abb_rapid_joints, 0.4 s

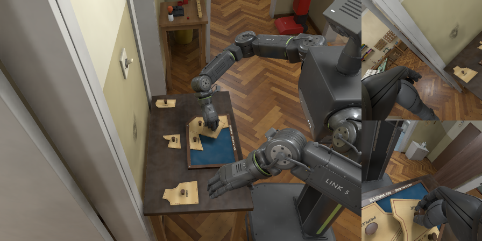R joints 66 48 -84 96 109 -66 -75, 440 -136 875, 0 0 -100, -39 92 0, 8, tips 13 28 105, 20 48 106, 6 49 106, -8 34 54, -17 33 49. L joints 18 108 4 127 95 -67 40, 414 338 1175, 0 0 -100, -100 0 0, 81, tips 13 10 103, 18 -89 104, 3 -90 105, -11 -90 102, -24 -88 86. Torso joints 743. Base. Camera 484 696 1806, 8 -68 -73, -100 -5 -6
T_ROB_R: MoveAbsJ [66.0,47.7,-84.3,96.2,108.6,-65.9,-74.7], vmax, fine, tool0;
T_ROB_R: g_MoveTo 8.4;
T_ROB_R: Set_thumb [12.7,27.6,105.1];
T_ROB_R: Set_index [20.2,47.9,105.9];
T_ROB_R: Set_middle [5.8,49.1,106.0];
T_ROB_R: Set_ring [-8.1,34.1,54.1];
T_ROB_R: Set_little [-17.5,32.9,48.7];
T_ROB_L: MoveAbsJ [17.6,108.5,4.3,127.1,95.0,-67.0,40.0], vmax, fine, tool0;
T_ROB_L: g_MoveTo 80.6;
T_ROB_L: Set_thumb [12.6,10.4,103.3];
T_ROB_L: Set_index [17.7,-89.1,104.2];
T_ROB_L: Set_middle [3.3,-89.6,105.2];
T_ROB_L: Set_ring [-10.5,-90.1,102.1];
T_ROB_L: Set_little [-23.6,-87.9,85.7];
Set_torso [743.3];
Set_base [0.0,0.0,0.0];

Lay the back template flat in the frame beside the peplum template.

T_ROB_R: MoveAbsJ [70.5,40.6,-96.4,94.7,112.0,-72.1,-95.5], vmax, fine, tool0;
T_ROB_R: g_MoveTo 0.0;
T_ROB_R: Set_thumb [12.8,31.3,104.2];
T_ROB_R: Set_index [19.7,46.1,105.3];
T_ROB_R: Set_middle [5.7,47.2,105.2];
T_ROB_R: Set_ring [-8.1,34.2,54.4];
T_ROB_R: Set_little [-18.1,32.9,48.9];
T_ROB_L: MoveAbsJ [17.6,108.5,4.4,127.1,95.0,-67.0,40.0], vmax, fine, tool0;
Set_base [0.0,-0.1,0.0];
